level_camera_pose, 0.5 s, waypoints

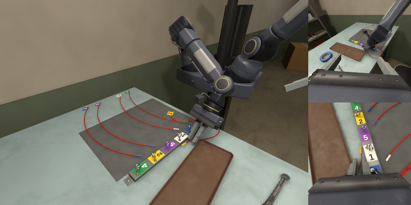R 141 430 451, -48 82 -32, -56 0 83, 14. L 412 209 396, -90 43 5, 18 25 95, 110. Camera 447, -1 51 86, 100 2 0
R535608363452582468444500583014 L603552349410543505518525595110

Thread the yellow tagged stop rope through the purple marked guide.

R535608363452582468444500583000
